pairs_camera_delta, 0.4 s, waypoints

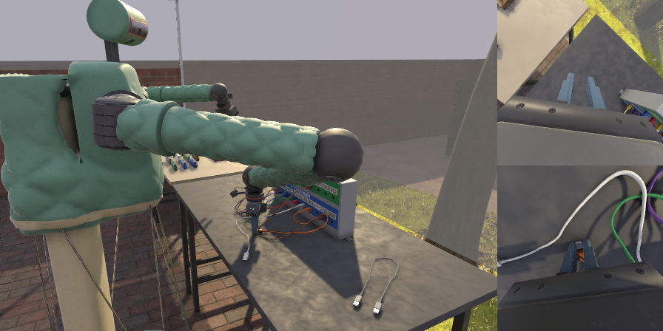R 24 241 1239, 1 96 28, 18 -27 94, 13. L -80 -203 1706, 31 72 62, 80 15 -58, 24. Base. Camera 590, -2 -96 -28

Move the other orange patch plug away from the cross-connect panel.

R: position x=-17 y=-1 z=-23 rotation rx=-0.4 ry=-13.6 rz=-4.0 grip=-13 | L: position x=+0 y=+0 z=+1 | base forward=+0 left=+0 turn_left=+0.0
